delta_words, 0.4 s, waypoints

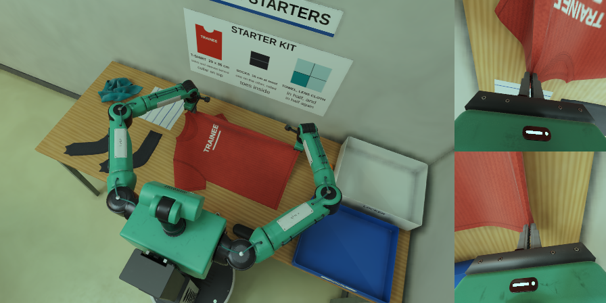R 416 1349 767, 3 99 11, 39 -11 91, 3. L -155 1350 1007, 4 99 9, -40 10 -91, 4. Base. Camera 2303, 2 88 48, 100 -3 0

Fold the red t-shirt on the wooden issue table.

R right 7 up 74 away 20 tipaway 6 tipright 3 close 1 L right 7 up 74 away 19 tipaway 6 tipright 3 close 1 B500500500
